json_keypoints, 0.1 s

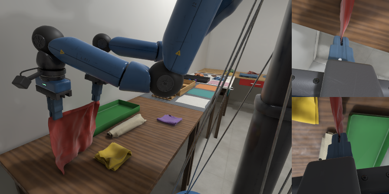R 504 218 236, 12 12 -99, 94 30 15, 2. L 471 404 235, 13 0 -99, -99 -10 -12, 3. Base. Camera -2 626 456, 50 -80 -32, -84 -54 4
{"right": {"points": [489.7, 204.1, 354.1, 493.5, 214.9, 234.2, 514.5, 221.7, 237.5]}, "left": {"points": [456.2, 404.2, 353.9, 460.1, 403.1, 233.5, 482.4, 405.2, 236.3]}, "base": [0.0, 0.0, 0.000]}

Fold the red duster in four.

{"right": {"points": [477.7, 200.1, 373.5, 489.5, 211.0, 254.0, 510.6, 216.5, 258.7]}, "left": {"points": [451.3, 400.8, 373.5, 461.9, 400.2, 253.5, 483.4, 402.1, 257.4]}, "base": [0.1, 0.0, 0.000]}
